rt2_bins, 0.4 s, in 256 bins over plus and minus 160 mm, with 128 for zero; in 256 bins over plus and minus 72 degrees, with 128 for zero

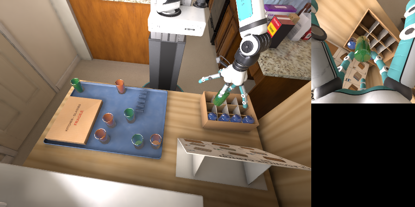R 503 324 1021, 0 -1 -100, 23 97 -1, 158, tips 0 -118 127, 111 -36 129, 18 24 153, -69 95 129, -31 -9 154. Base. Camera 986 47 1552, -56 -6 -83, -14 99 2

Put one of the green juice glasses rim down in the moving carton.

0 125 203 128 128 128 138 1 128 128 128 128 128 128 128 128 128 128 128 128 128 128 128 128 128 128
